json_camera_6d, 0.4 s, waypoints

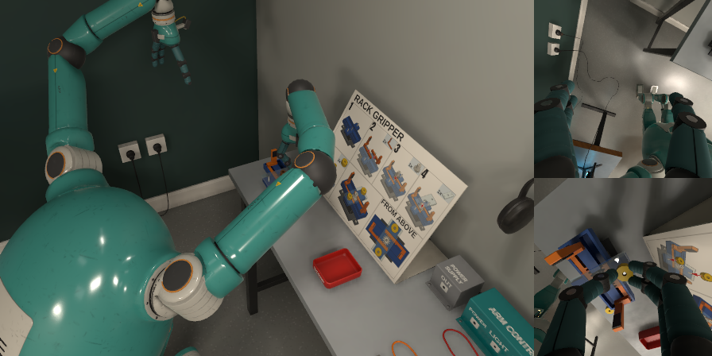R 83 -37 1308, 0 74 67, 100 2 -2, 13, tips 0 -16 145, 12 15 146, -12 14 146. L -275 -314 1341, 1 74 68, 69 49 -54, 126, tips 0 75 145, 12 -74 147, -12 -74 147. Base. Camera 946, 0 -74 -68
{"right": {"position": [0.083, -0.037, 1.308], "rotation": [0.030, -0.674, 0.738, 1.000, 0.021, -0.022], "gripper": 0.013, "thumb": [0.000, -0.016, 0.145], "index": [0.012, 0.015, 0.146], "middle": [-0.012, 0.014, 0.146]}, "left": {"position": [-0.275, -0.314, 1.341], "rotation": [0.723, -0.471, 0.505, 0.691, 0.487, -0.535], "gripper": 0.126, "thumb": [0.000, 0.075, 0.145], "index": [0.012, -0.074, 0.147], "middle": [-0.012, -0.074, 0.147]}, "base": [0.000, 0.000, 0.000]}

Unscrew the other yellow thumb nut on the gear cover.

{"right": {"position": [0.085, -0.036, 1.305], "rotation": [-0.760, -0.443, 0.477, 0.650, -0.509, 0.563], "gripper": 0.000, "thumb": [0.000, 0.003, 0.136], "index": [0.012, -0.001, 0.139], "middle": [-0.012, 0.000, 0.140]}, "left": {"position": [-0.275, -0.314, 1.341], "rotation": [0.723, -0.471, 0.505, 0.690, 0.487, -0.535], "gripper": 0.126, "thumb": [0.000, 0.075, 0.145], "index": [0.012, -0.074, 0.147], "middle": [-0.012, -0.074, 0.147]}, "base": [0.000, 0.000, 0.000]}
